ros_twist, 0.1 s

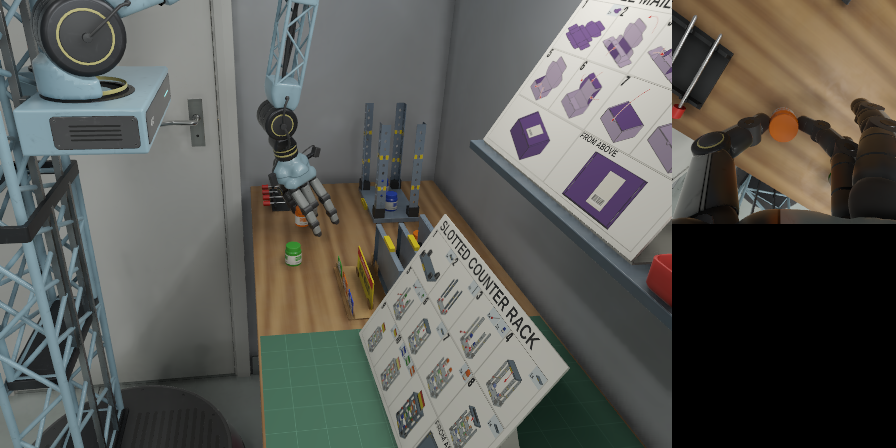R 479 270 860, 24 15 -96, 54 -84 0, 34, tips 0 -31 175, 30 96 176, 0 26 178, -30 94 176. Base. Camera 349 -1068 1509, 15 88 -45, 99 -15 3

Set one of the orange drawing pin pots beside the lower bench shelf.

twist: {linear: {x: 0.012, y: -0.018, z: -0.032}, angular: {x: 0.00, y: 0.02, z: -0.07}}
gripper: {position: 0.019}
thumb: {thumb_x: 0.000, thumb_y: 0.000, thumb_z: 0.000}
index: {index_x: 0.000, index_y: 0.000, index_z: 0.000}
middle: {middle_x: 0.000, middle_y: 0.000, middle_z: 0.000}
ring: {ring_x: 0.000, ring_y: 0.000, ring_z: 0.000}
cmd_vel: {linear: {x: 0.000, y: 0.000}, angular: {z: 0.00}}
